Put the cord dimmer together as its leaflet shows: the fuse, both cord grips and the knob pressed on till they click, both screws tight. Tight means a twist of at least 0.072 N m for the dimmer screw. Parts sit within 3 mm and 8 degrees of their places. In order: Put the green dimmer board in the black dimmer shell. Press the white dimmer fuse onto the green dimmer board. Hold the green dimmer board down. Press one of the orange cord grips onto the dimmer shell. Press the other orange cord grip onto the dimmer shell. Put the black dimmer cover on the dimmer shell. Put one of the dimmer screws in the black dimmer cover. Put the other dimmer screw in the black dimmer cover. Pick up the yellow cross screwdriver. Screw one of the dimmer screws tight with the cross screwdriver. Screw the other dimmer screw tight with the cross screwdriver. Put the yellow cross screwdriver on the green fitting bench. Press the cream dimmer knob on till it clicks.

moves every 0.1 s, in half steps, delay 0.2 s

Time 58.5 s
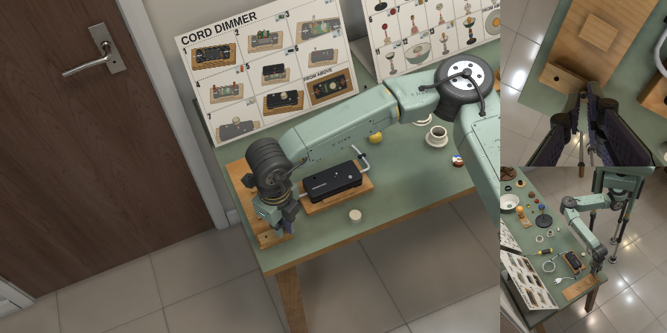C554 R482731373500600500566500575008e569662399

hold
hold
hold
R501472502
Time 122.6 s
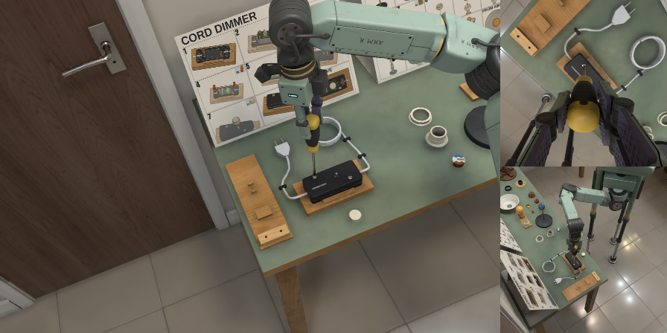C554 R501681404507600499514500599031e582649397

R502498496500382500500e506504501
R503500498500386500500e512494496
R502500496499386498500
R505498497499384498500e517500500
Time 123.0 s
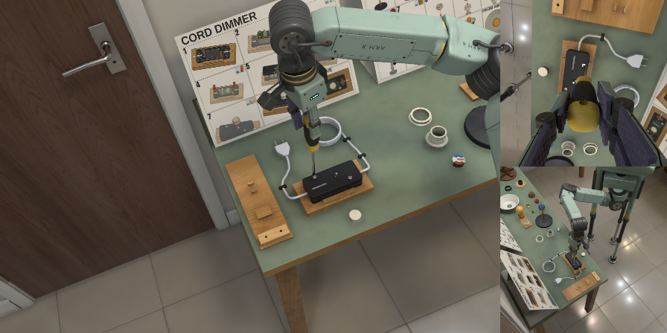C554 R501682403506600505433500575031e584648396

R503500498500382500500e522500500
R504500499498386501500
R504500499500402500500e516518506
R503502501500424500500e518494497
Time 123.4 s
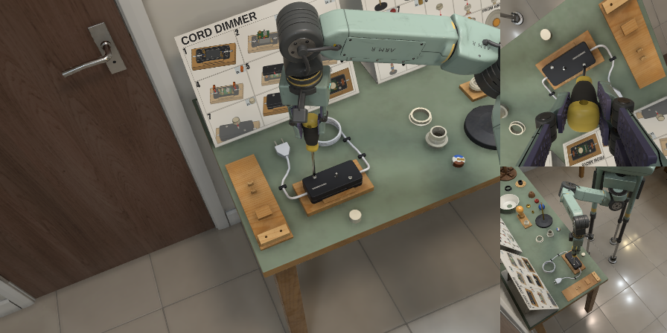C554 R502681402501600507400501499031e587650397

R503504501500458500500
R502510499500492500500
R497512499500526500500
R497508499499558498500
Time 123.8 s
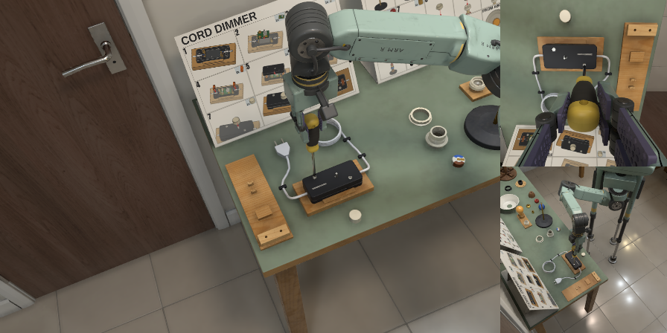C554 R503683402498600508406501465031e590650397

R496506501499588498500
R496506501500606500500
R496506501500618500500e486478490
R497506502500620500500
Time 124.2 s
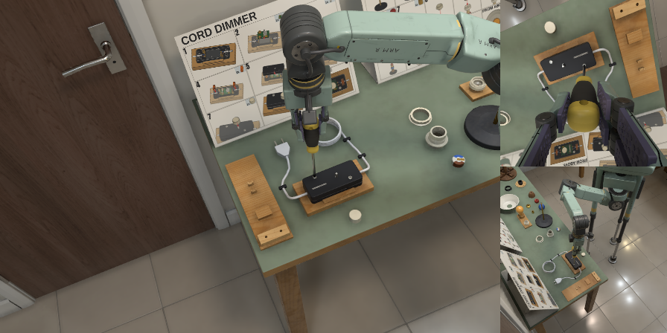C554 R502683402503600507402501522031e588644395

R495506503500618500500
R496506505500616500500e491488494
R498506504500620500500e492498498
R499506506500616500500
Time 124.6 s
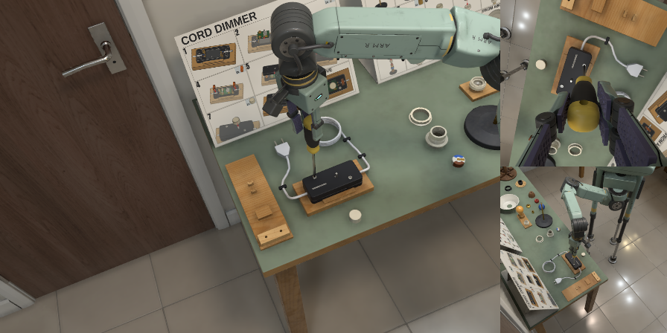C554 R501683403507600503455501589031e585640393

R501506504500618500500e502506503
R501506504500618500500
R501506504500620500500e511512505
R502506503500618500500e514508503
